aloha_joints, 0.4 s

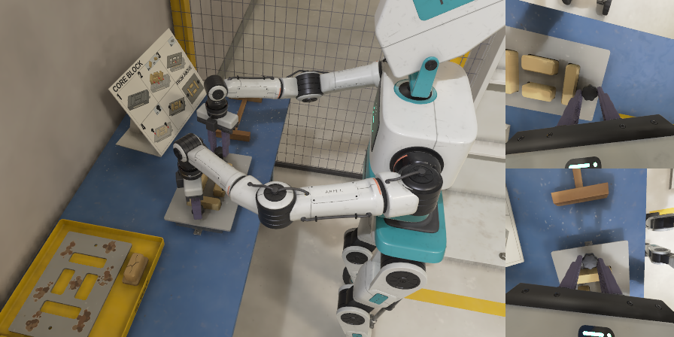R joints 68 -1 -42 44 39 -102 136, 609 -86 906, 1 0 -100, -96 28 -1, 37. L joints 84 20 -89 54 -94 85 -124, 607 173 905, 0 -1 -100, -37 93 -1, 37. Torso joints 393. Base. Camera 267 928 1942, 15 -67 -73, -98 -22 0
[1.467, 0.346, -1.555, 0.946, -1.637, 1.491, -2.163, 0.29, 1.188, -0.022, -0.735, 0.770, 0.679, -1.782, 2.373, 0.29, 0.393, 0.000, 0.000, 0.000]

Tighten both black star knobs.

[1.468, 0.353, -1.560, 0.959, -1.635, 1.489, -2.488, 0.21, 1.167, -0.032, -0.681, 0.787, 0.624, -1.801, 2.684, 0.21, 0.393, 0.000, 0.000, 0.000]
